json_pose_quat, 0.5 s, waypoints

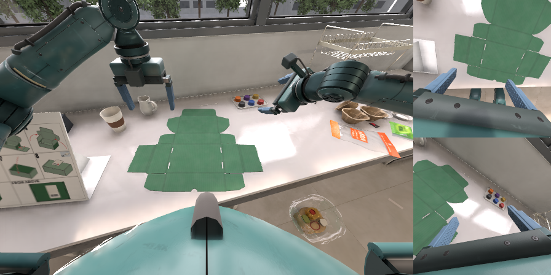R 543 -225 1086, 80 19 -58, 57 -56 60, 110. L 461 162 1101, 0 0 -100, 0 -100 0, 110. Base. Head 0 46. Camera 110 0 1325, 70 0 -72, 0 -100 0
{"right": {"position": [0.543, -0.225, 1.086], "rotation": [0.136, 0.767, 0.448, 0.439], "gripper": 0.110}, "left": {"position": [0.461, 0.162, 1.101], "rotation": [0.000, 1.000, 0.000, 0.000], "gripper": 0.110}, "base": [0.000, 0.000, 0.000], "head": [0.001, 0.800]}

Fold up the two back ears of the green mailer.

{"right": {"position": [0.512, -0.205, 0.976], "rotation": [-0.003, 0.961, 0.188, 0.205]}, "left": {"position": [0.460, 0.162, 1.099]}}
